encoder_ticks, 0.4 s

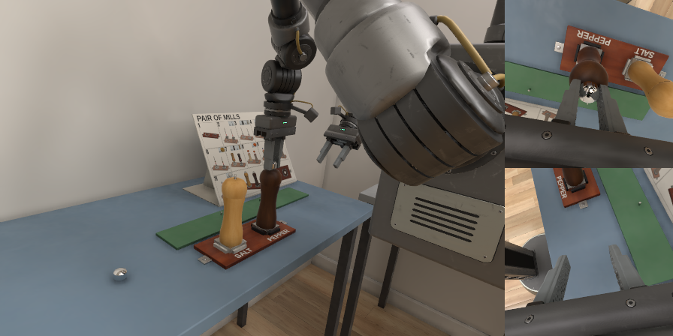R joints 113 64 -118 124 -41 21 -109, 441 -243 162, 5 64 -76, 100 -8 0, 52. L joints 135 -4 -131 109 -35 30 -154, 449 24 190, 0 0 -100, -7 100 0, 23. Torso joints 729. Camera -19 605 392, 65 -71 -28, -72 -69 9
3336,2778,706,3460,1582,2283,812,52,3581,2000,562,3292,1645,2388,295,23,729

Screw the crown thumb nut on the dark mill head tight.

3336,2778,706,3460,1582,2283,811,52,3573,2008,577,3290,1623,2387,411,34,729
